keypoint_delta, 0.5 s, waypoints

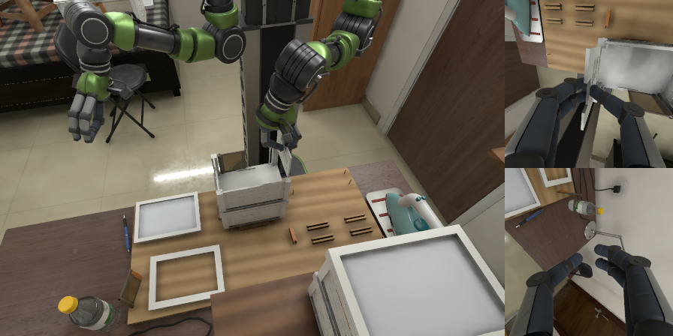R -388 455 437, -19 60 -77, 13 -77 -63, 17, tips 0 -18 145, 12 16 146, -12 16 147. L 75 539 473, 24 97 6, -95 25 -19, 0, tips 0 8 144, 12 -7 145, -12 -6 146. Base. Camera 842, -1 80 60, 100 1 0

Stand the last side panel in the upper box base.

R500500500t500500500i500500500m500500500 L501537501500501500500501500t500472482i500527483m500528483 B500500500
